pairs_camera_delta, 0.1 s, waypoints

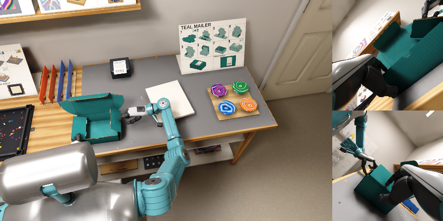R -213 57 1196, -67 51 55, -73 -30 -61, 18, tips 15 24 124, 15 70 125, 7 43 74. L -431 155 1165, -16 -27 95, 13 95 29, 29, tips 16 -17 124, 15 -79 125, 6 -44 72. Base. Camera 1887, 0 -58 -82

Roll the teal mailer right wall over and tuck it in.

R: position x=-16 y=-2 z=-5 rotation rx=+0.2 ry=+0.6 rz=-0.3 grip=-1 thumb thumb_x=+0 thumb_y=+0 thumb_z=+0 index index_x=+0 index_y=+2 index_z=+0 middle middle_x=+0 middle_y=+0 middle_z=+0 | L: position x=-1 y=+8 z=+7 rotation rx=-2.0 ry=+0.1 rz=-0.3 grip=-14 thumb thumb_x=+0 thumb_y=-1 thumb_z=+0 index index_x=+3 index_y=+26 index_z=-5 middle middle_x=+0 middle_y=+0 middle_z=+0 | base forward=+0 left=+1 turn_left=+0.0
